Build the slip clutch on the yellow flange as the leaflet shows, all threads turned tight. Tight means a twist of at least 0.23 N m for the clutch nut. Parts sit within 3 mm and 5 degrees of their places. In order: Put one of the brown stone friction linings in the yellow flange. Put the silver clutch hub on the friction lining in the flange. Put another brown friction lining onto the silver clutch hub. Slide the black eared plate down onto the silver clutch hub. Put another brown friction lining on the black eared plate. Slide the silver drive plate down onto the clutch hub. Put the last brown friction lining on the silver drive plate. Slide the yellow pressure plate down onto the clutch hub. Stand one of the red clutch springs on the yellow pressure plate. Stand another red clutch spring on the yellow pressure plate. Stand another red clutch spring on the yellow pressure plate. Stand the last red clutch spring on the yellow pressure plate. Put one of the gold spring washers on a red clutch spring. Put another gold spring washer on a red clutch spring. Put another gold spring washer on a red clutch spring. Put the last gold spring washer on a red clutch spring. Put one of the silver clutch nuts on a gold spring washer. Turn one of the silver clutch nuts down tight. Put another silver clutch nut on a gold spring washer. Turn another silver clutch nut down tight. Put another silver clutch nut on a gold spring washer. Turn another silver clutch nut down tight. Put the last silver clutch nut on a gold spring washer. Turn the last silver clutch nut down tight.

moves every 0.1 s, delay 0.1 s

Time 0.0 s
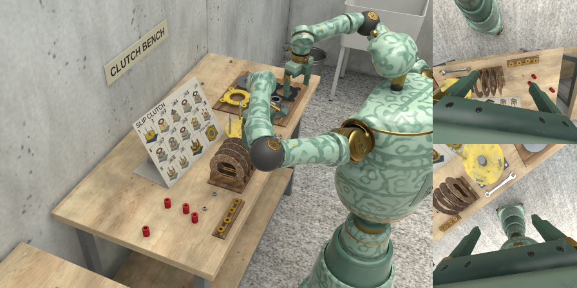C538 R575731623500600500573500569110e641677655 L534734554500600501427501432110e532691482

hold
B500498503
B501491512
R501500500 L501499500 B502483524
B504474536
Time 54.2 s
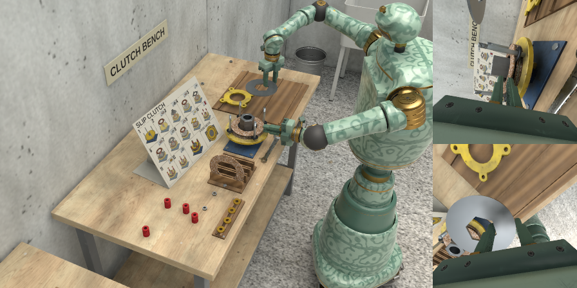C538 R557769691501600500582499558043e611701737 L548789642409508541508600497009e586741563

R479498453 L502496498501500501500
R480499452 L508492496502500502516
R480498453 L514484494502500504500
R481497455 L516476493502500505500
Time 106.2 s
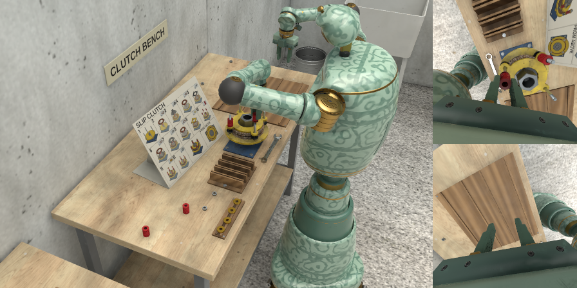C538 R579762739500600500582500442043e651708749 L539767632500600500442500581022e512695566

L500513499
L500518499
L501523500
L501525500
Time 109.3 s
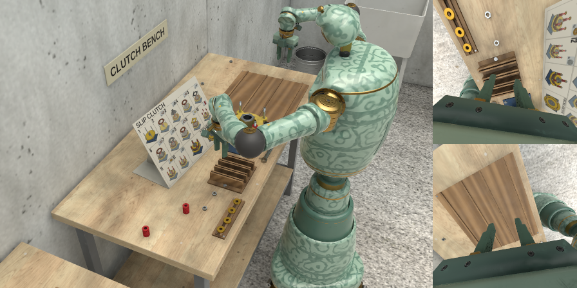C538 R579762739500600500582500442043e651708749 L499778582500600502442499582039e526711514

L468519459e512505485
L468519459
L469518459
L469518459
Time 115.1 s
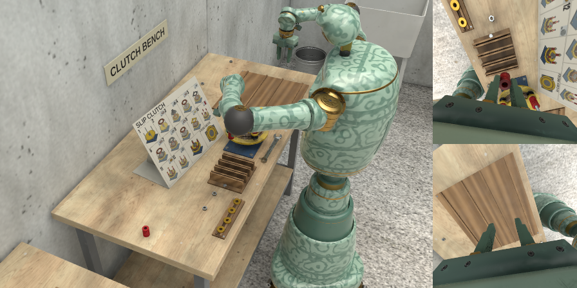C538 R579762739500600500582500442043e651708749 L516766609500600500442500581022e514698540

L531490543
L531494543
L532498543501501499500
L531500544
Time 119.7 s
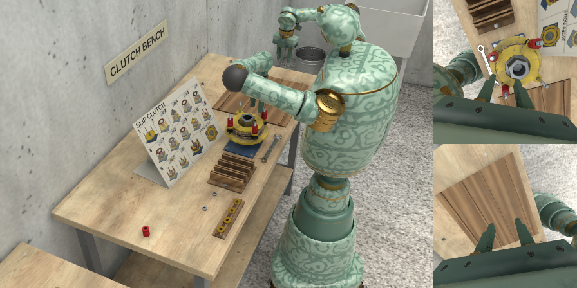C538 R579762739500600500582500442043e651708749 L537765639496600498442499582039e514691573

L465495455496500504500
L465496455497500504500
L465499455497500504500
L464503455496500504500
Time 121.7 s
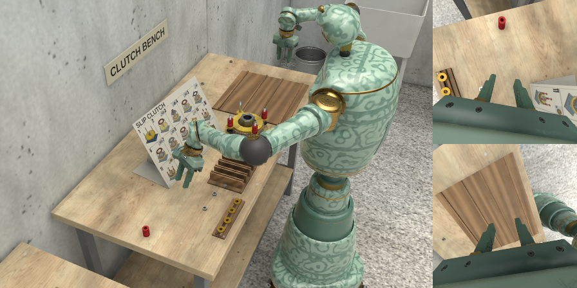C538 R579762739500600500582500442043e651708749 L462786548468592478441499581039e528713511

L465514457497500504500e499504502
L465515457497500504500e494506507
L466515459497500505500
L469516463497501505500
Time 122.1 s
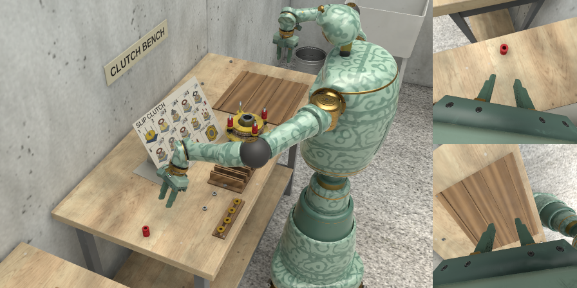C538 R579762739500600500582500442043e651707749 L448792530463589474441499581039e527716513

L474517470
L481516480499500502500
L489512491499500502500
L495507497
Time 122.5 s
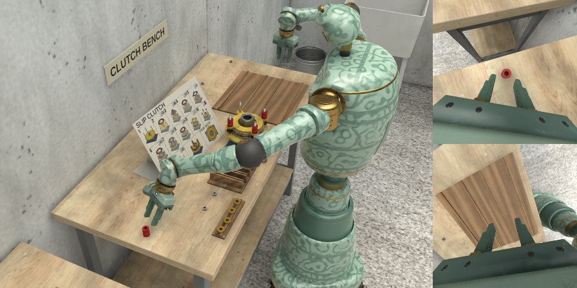C538 R579762739500600500582500442043e651707749 L438799519460587472441498581039e523721518

hold
hold
hold
hold
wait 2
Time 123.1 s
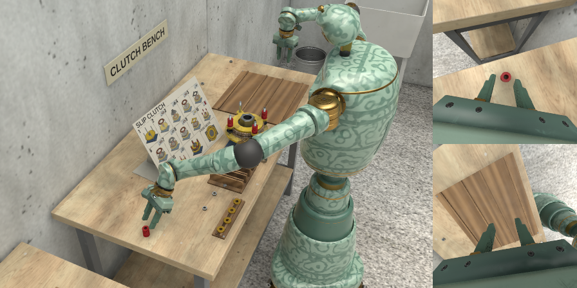C538 R579762739500600500582500442043e651707749 L437801519459587472441498581039e523721519

L499504500
L497509499
L495513498
L493514497
L494513496
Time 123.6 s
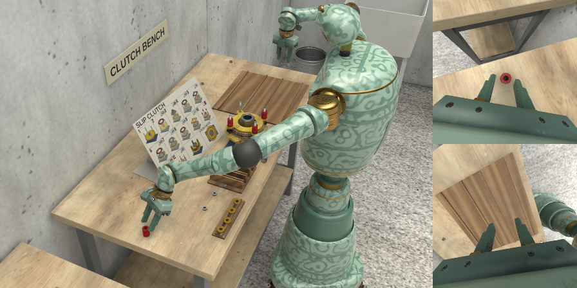C538 R579762739500600500582500442043e651707749 L435805518459587472441498581039e521725522

L495510496
L498505498
hold
hold
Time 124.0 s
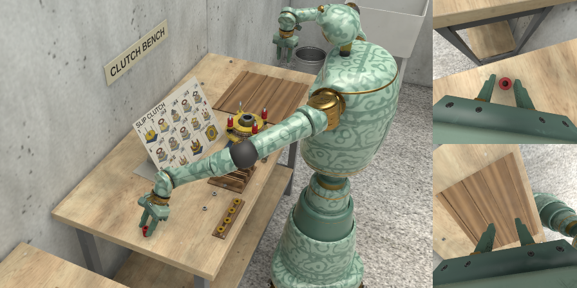C538 R579762739500600500582500442043e651707749 L434809517459587472441498581039e520727525

L500500499
L500500499500500500461
hold
hold
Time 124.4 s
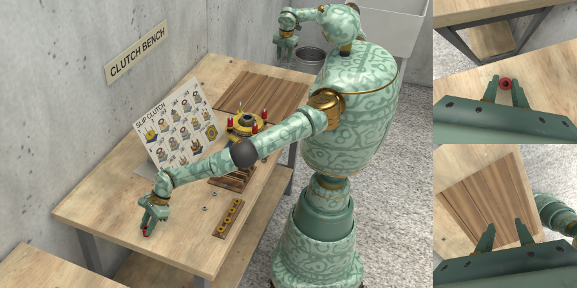C538 R579762739500600500582500442043e651707749 L434809517459587472441498581023e520727525

hold
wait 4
L503494502
L506487504
L512478510
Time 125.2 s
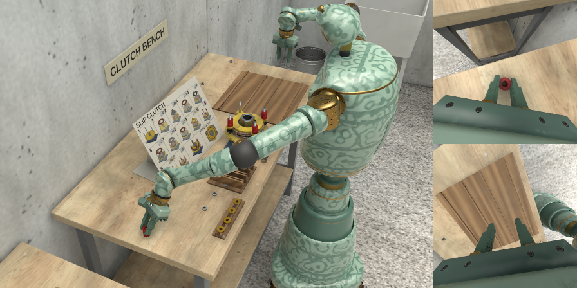C538 R579762739500600500582500442043e651707749 L434807518459587472441498581022e521725523

L518470517
L523468527500501500500e512477479
L525470535
L526477542500502499500
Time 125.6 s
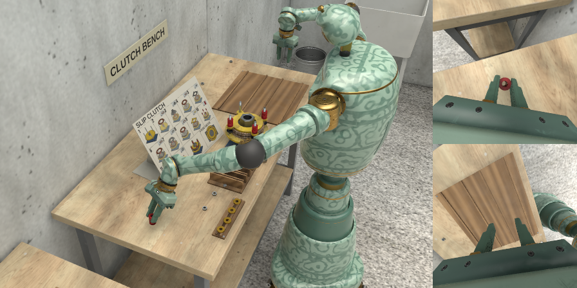C538 R579762739500600500582500442043e651707749 L442795526458586472442498582022e526716514

L526483546500503499500
L526485547
L526485547500502499500
L527485548500503499500e493490509
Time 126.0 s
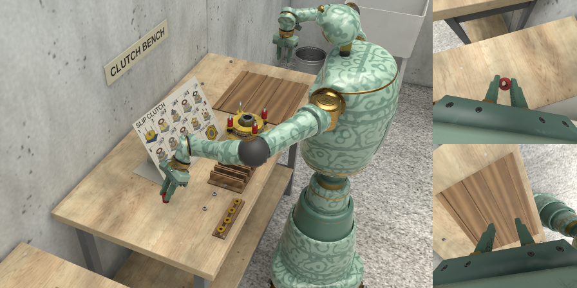C538 R579762739500600500582500442043e651707749 L453788545458587473445499583022e526714514

L526486548e491490512
L526486548500502500500e488490517
L527485549501502500500
L527485548500503499500
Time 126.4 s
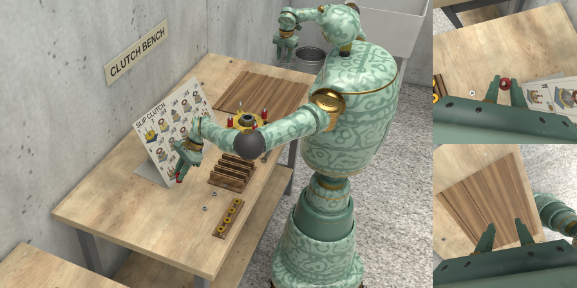C538 R579762739500600500582500442043e651708749 L465782565457586475448499585022e522710520

L527485548500503499500
L526485548500503499500
L526485548
L527486548500502500500
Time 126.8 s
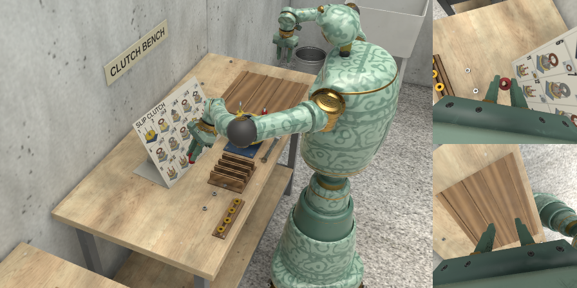C538 R579762739500600500582500442043e651708749 L476775585456587477451499587022e516705532

L527485547500503500500e490482542
L527485547
L526485547500502499500
L526486546500503500500
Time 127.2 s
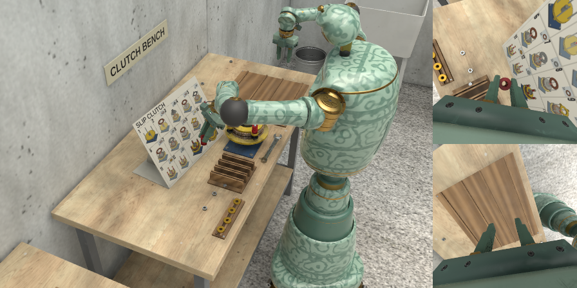C538 R579762739500600500582500442043e651707749 L488769605456587478454500589022e512697551

L526485547501503500500
L526486547501503500500
L526488548
L527492548500502500500
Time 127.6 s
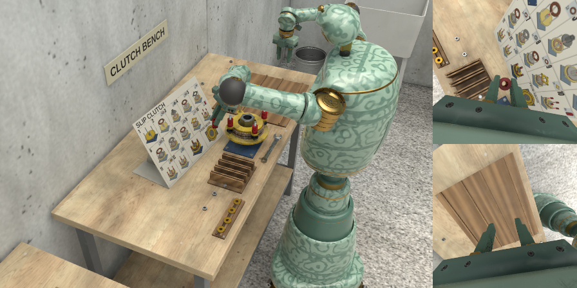C538 R579762739500600500582500442043e651707749 L499763625455587480458499591022e513691571

L527495548500503499500
L527498548501503500500
L527500547501503500500
L528502548500503500500
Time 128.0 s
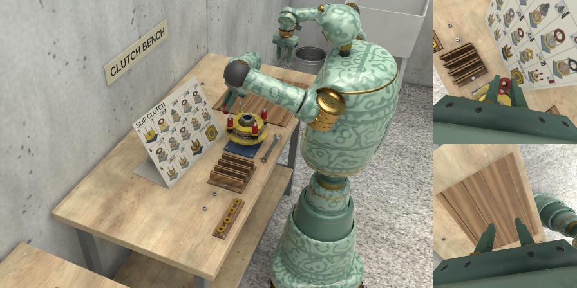C538 R579762739500600500582500442043e651707749 L511762645455587481461500592022e519690592

L527502547500503500500
L523502542
L519501535501502500500
L512503522
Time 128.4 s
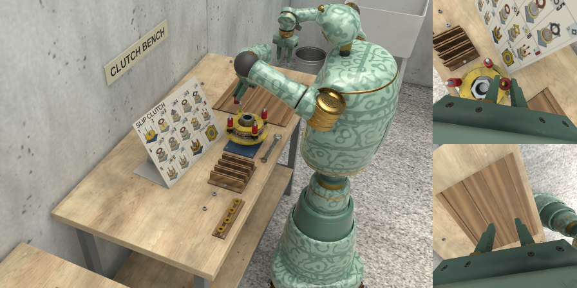C538 R579762739500600500582500442043e651707749 L522763664455587482464501593022e529693609

L506505511
hold
L500501500
hold
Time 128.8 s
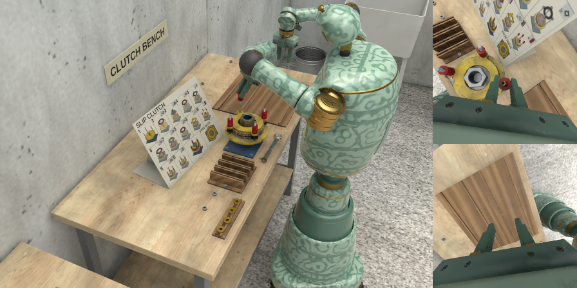C538 R579762739500600500582500442043e651707749 L524765668455587483465500593022e530694611

hold
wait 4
L501503500
L501507500
L501508500500501501500
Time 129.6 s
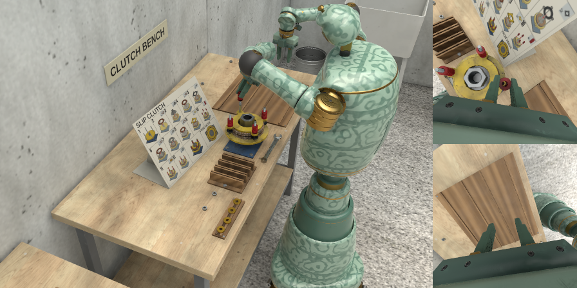C538 R579762739500600500582500442043e651707749 L524766668455587483465500593022e530695612

L501508499
L501513499500500500500
L500518499
L500523500
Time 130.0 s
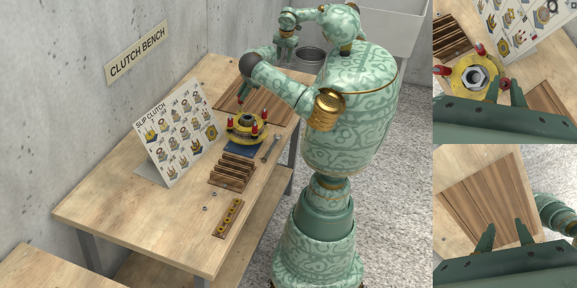C538 R579762739500600500582500442043e651707749 L524771668454587483465500594022e530699613

L500525500
L500520500
L501513500501500500512
hold
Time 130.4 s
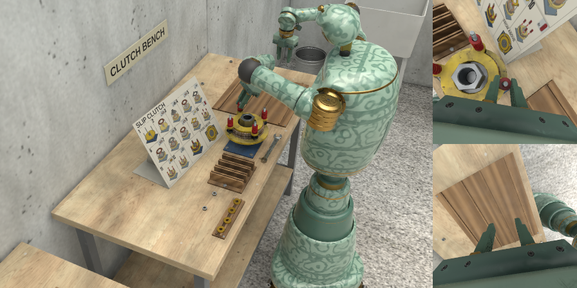C538 R579762739500600500582500442043e651707749 L524780669454587483465500594024e530705614

L501501499
L500500499
hold
hold
hold
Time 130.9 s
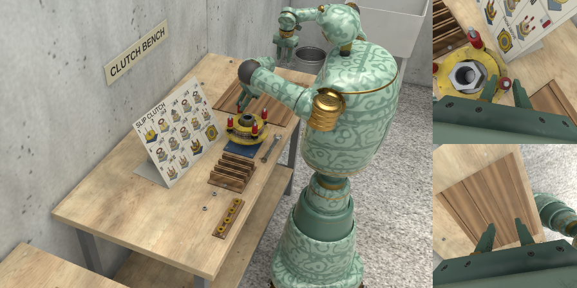C538 R579762739500600500582500442043e651707749 L524781668454587483465499594034e529705614

hold
L500494500
L500487500
L500477500
L500470498500500500510
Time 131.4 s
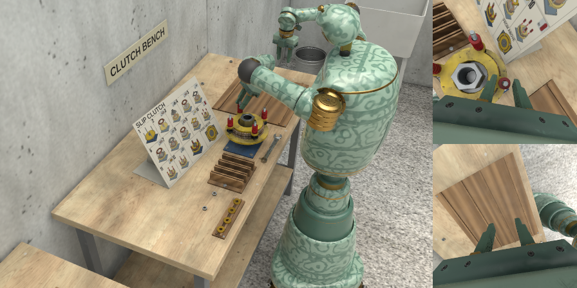C538 R579762739500600500582500442043e651707749 L524776669454587483465499594034e529702613

L500474492500499499500
L500483483501497498500
L499492471502494497500
L498496460502492496500
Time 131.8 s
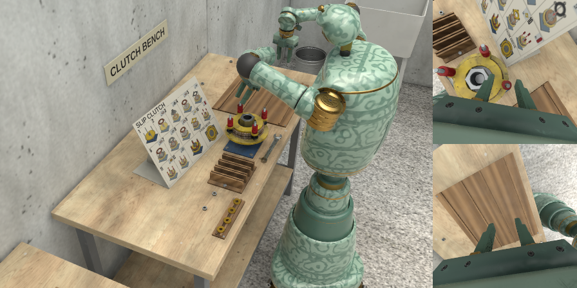C538 R579762739500600500582500442043e651707749 L524768662457589483461498592044e526694606

L498499451502491495500
L498500447503490494500
L498500446503489493500
L497500445503489493500
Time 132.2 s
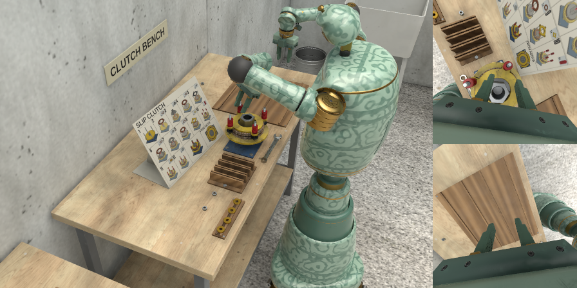C538 R579762739500600500582500442043e651707749 L523767641466593482449498586044e518689587

L497500446503490494500
L497501446503489494500e489503441
L496504446503489494500
L494508447504489494500
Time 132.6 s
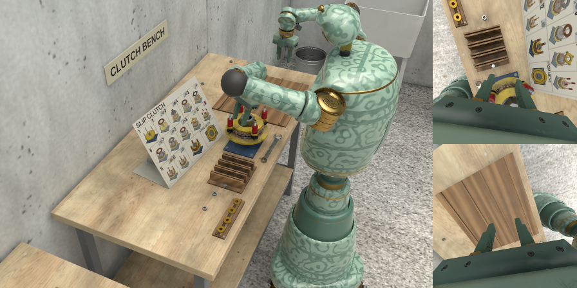C538 R579762739500600500582500442043e651707749 L521768619477596483436498577044e513690563

L492511448504490495500
L492513448504490496500
L491513450505490496500
L491514450505490496500
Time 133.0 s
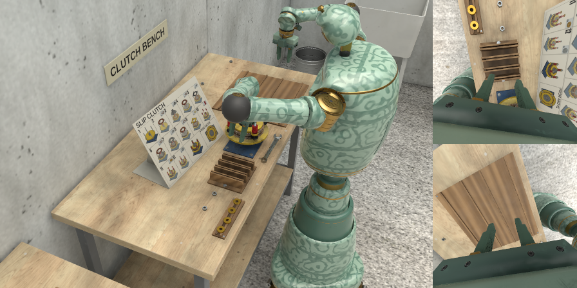C538 R579762739500600500582500442043e651707749 L517773597486598488425497567044e516697535

L491514450504490496500
L493513450504490496500
L496513450505490496500
L501513450505490496500
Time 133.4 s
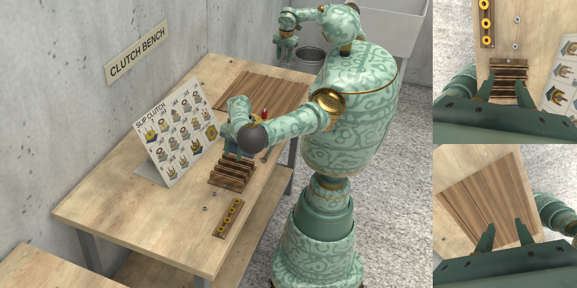C538 R579762739500600500582500442043e651707749 L513779576493600494416497555044e530707510

L507515450504490496500
L510518454504491497500
L509526464503493498500
L507535474502495498500
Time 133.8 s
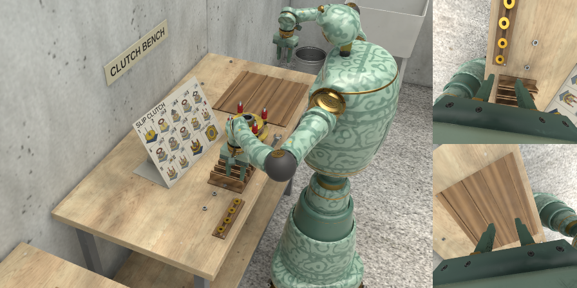C538 R579762739500600500582500442043e651707749 L516787557498600500410498544044e549716494

L504540485
L501538494
L500528499
L500517500
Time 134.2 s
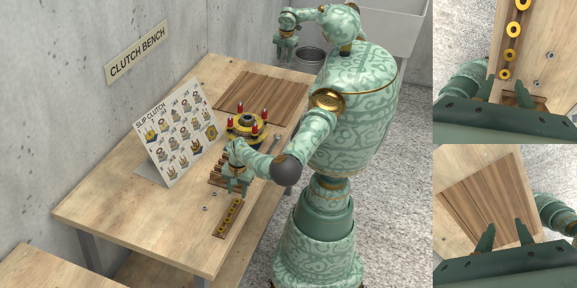C538 R579762739500600500582500442043e651707749 L517803553500600501409500541044e548717495

L501507500
hold
hold
hold
